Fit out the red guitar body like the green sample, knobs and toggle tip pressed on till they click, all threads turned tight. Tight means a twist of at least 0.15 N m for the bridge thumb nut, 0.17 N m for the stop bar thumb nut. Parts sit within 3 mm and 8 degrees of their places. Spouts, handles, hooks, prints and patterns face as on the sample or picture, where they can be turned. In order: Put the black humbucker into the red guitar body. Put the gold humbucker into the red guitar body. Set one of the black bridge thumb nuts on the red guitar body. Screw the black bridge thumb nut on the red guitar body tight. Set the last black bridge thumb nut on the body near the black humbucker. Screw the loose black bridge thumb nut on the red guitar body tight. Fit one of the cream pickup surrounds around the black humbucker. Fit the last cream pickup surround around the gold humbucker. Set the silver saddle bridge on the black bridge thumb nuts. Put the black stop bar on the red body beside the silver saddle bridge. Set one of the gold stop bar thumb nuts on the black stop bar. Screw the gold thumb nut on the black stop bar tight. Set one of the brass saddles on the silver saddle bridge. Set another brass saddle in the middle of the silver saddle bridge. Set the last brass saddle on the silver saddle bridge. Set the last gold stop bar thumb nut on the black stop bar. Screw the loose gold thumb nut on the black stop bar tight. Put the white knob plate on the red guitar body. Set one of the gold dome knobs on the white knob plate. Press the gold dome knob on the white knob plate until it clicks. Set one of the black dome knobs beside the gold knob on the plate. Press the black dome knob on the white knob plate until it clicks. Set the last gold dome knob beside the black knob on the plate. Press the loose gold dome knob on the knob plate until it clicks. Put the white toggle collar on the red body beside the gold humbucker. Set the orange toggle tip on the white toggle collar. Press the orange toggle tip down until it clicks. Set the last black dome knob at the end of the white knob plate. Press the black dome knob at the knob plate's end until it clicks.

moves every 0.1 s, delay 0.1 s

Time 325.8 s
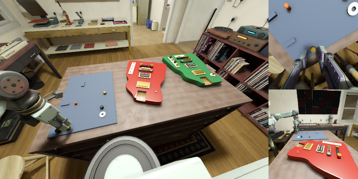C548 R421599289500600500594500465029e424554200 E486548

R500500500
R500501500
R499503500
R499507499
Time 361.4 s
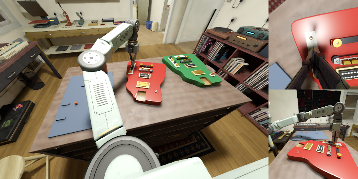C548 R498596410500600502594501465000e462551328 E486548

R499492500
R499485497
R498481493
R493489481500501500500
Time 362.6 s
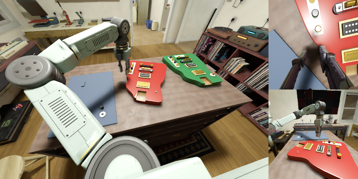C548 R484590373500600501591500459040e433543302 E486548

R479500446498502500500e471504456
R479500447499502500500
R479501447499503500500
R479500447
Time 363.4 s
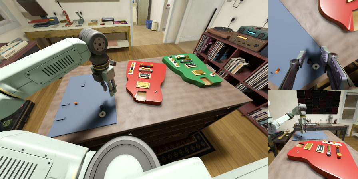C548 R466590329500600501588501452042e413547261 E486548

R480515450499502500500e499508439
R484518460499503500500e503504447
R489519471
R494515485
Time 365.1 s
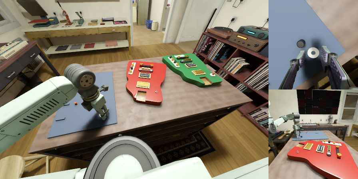C548 R458609308500600500586500449042e410560232 E486548

hold
hold
R500500500500500500460
R500500500500500500460
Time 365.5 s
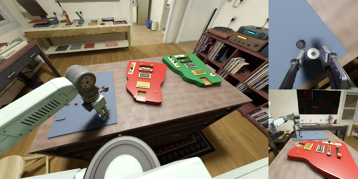C548 R458609308500600500586500449042e410560232 E486548

R500500500500500500460
R500500500500500500461
hold
hold
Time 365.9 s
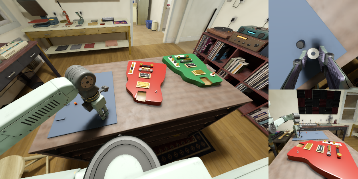C548 R458609308500600500586500449030e410560232 E486548

hold
hold
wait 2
R500496500
R500491500
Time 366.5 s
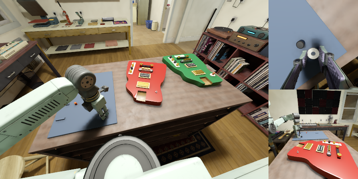C548 R458610308500600500586500449030e410560232 E486548

R500481500
R502471500500501500500
R510465504499504500500
R519467508499508500500
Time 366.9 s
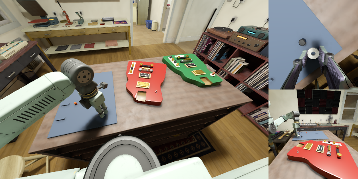C548 R458602308500600501586500449030e410556232 E486548

R529477513500513500500
R538486516500518500500
R542495518500520500500
R544499519500520500500
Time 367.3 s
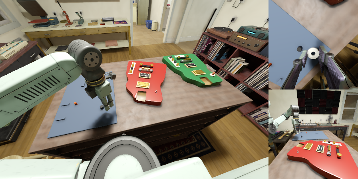C548 R469592312500600500576500435030e411549246 E486548

R543501519500520499500
R543500518500519499500
R542500518501519499500
R542500518501519500500
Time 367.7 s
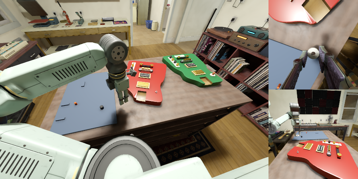C548 R487591320500600499554499416030e415544268 E486548

R543500518500520500500
R544500518500520499500
R542500518501519499500
R542500518501519499500
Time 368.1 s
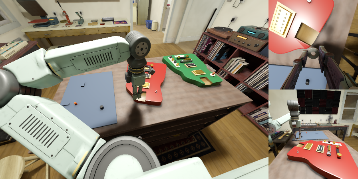C548 R505591327499600499528499404030e425541289 E486548

R542500518501519499500e531514548
R543500518500520499500e534517548
R541501518500519500500e534510539
R536500516501516500500e533502529
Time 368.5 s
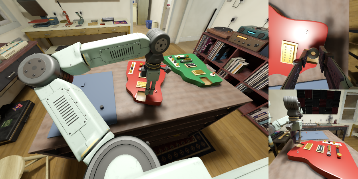C548 R523591335500600499500499400030e438544308 E486548

R526500511501512500500
R514500507501507499500
R505500502
hold
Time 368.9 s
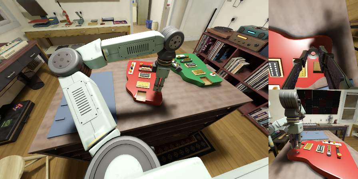C548 R534591340500600500482500402030e448545317 E486548

R500500500500500500500
hold
hold
hold
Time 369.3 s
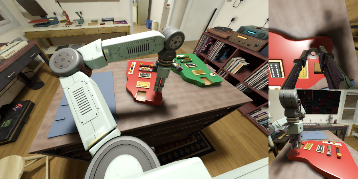C548 R535591340500600500482500402030e448545317 E486548

R500502500
R500505501
R500508501
R500510500
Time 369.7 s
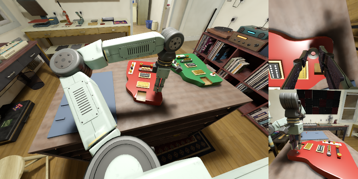C548 R535592340500600500482500402030e448545318 E486548

R500512500
R500512500
R500509500
R500505500
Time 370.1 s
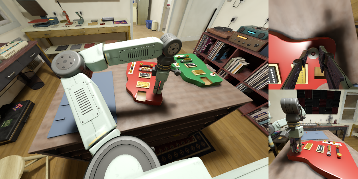C548 R535597340500600500482500402030e448547318 E486548

hold
hold
hold
R500501500499500499500
hold
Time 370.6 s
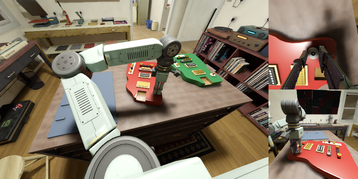C548 R535598340500600500482500402030e448548318 E486548

R500503500499500499500
R500505500
R500506500
R500506500
